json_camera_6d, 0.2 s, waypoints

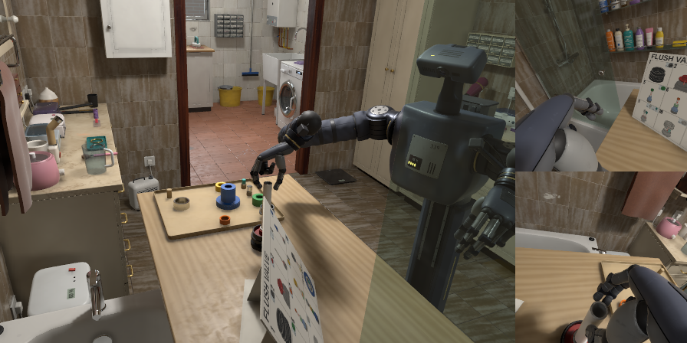R 30 40 1197, -9 99 8, -99 -10 8, 33, tips 15 23 124, 24 71 125, 6 71 125, -10 40 63, -22 39 58. L 410 140 802, -51 80 32, 36 -14 92, 92, tips 15 7 124, 23 -100 126, 6 -100 125, -10 -40 66, -21 -40 60. Base. Camera 727, 4 -91 -40
{"right": {"position": [0.030, 0.040, 1.197], "rotation": [-0.091, 0.076, -0.993, -0.992, -0.098, 0.083], "gripper": 0.033, "thumb": [0.015, 0.023, 0.124], "index": [0.024, 0.071, 0.125], "middle": [0.006, 0.071, 0.125], "ring": [-0.010, 0.040, 0.063], "little": [-0.022, 0.039, 0.058]}, "left": {"position": [0.410, 0.140, 0.802], "rotation": [-0.778, -0.589, 0.218, 0.362, -0.137, 0.922], "gripper": 0.092, "thumb": [0.015, 0.007, 0.124], "index": [0.023, -0.100, 0.126], "middle": [0.006, -0.100, 0.125], "ring": [-0.010, -0.040, 0.066], "little": [-0.021, -0.040, 0.060]}, "base": [0.000, 0.000, 0.000]}

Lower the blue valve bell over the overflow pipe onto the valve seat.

{"right": {"position": [0.032, 0.019, 1.188], "rotation": [-0.091, 0.077, -0.993, -0.992, -0.097, 0.083], "gripper": 0.036, "thumb": [0.015, 0.020, 0.124], "index": [0.024, 0.074, 0.125], "middle": [0.006, 0.074, 0.125], "ring": [-0.010, 0.040, 0.065], "little": [-0.021, 0.039, 0.060]}, "left": {"position": [0.410, 0.140, 0.802], "rotation": [-0.778, -0.589, 0.218, 0.362, -0.137, 0.922], "gripper": 0.092, "thumb": [0.015, 0.007, 0.124], "index": [0.023, -0.101, 0.126], "middle": [0.006, -0.100, 0.125], "ring": [-0.010, -0.040, 0.066], "little": [-0.021, -0.040, 0.059]}, "base": [0.000, 0.000, 0.000]}
